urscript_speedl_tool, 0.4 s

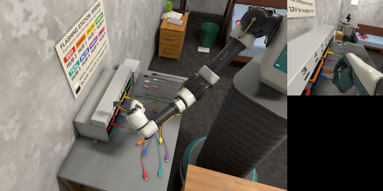R -80 887 643, -41 88 24, 40 -6 91, 0, tips 14 40 105, 20 49 108, 7 45 63, -11 43 56, -22 42 51. Base. Camera 1768, 0 76 65, 100 0 0

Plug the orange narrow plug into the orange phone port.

speedl(in_tool([0.003, 0.001, 0.001, -0.11, 0.00, 0.05]), a=5)
rq_move(254)
set_thumb([0.000, 0.000, 0.000])
set_index([0.000, 0.000, 0.000])
set_middle([0.000, 0.000, 0.000])
set_ring([0.000, 0.000, 0.000])
set_little([0.000, 0.000, 0.000])
set_base([0.000, 0.000, 0.000])
